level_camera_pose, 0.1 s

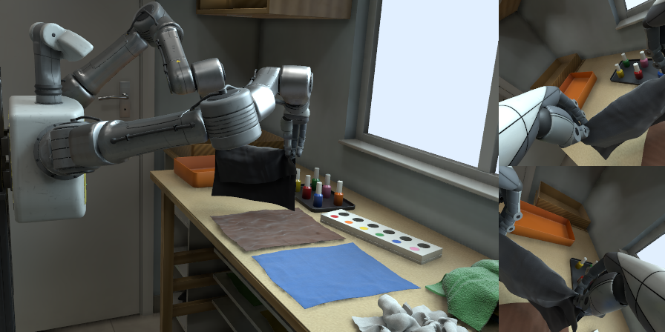R 126 326 1433, 0 100 0, 18 0 98, 0, tips 19 50 133, 24 65 134, 6 57 138, -12 55 132. L -61 324 1468, 0 100 0, -18 0 -98, 2, tips 20 -56 132, 25 -70 135, 7 -78 134, -11 -72 131. Base. Camera 517, 1 25 97, 100 -5 0
R532581608500600500518500598000t500500500i500500500m500500500r500500500 L485581617500600500482500402002t500500500i500500500m500500500r500500500 B500500500

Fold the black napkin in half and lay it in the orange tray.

R531581608t501511496i500497499m500490494 L485581617500600500482500402000t500493497i499505499m500501500r500501500 B501499504
